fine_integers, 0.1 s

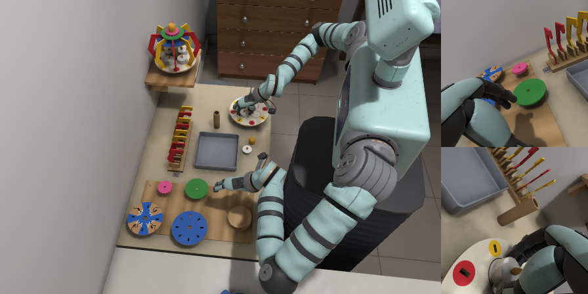R 385 -229 52, 5 -17 -98, 98 20 2, 30, tips 13 16 104, 18 58 106, 3 58 105. L 359 138 91, 20 -29 -94, -91 -41 -7, 72, tips 13 3 105, 18 -82 106, 4 -82 106. Base. Camera 243 674 1082, 15 -56 -81, -97 -25 0
38519,-22932,5205,18943,23117,-1455,2992,1275,1581,10444,1753,5834,10566,300,5833,10537,35850,13833,9135,24810,-16327,5023,7185,1318,262,10461,1805,-8192,10572,356,-8174,10550,0,0,0

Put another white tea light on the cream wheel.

38503,-22936,5127,18951,23121,-1444,1542,1286,2426,10309,1715,5190,10437,329,5413,10422,35838,13854,9137,24817,-16333,5017,7198,1317,262,10463,1814,-8226,10557,353,-8153,10551,-5,-4,-5
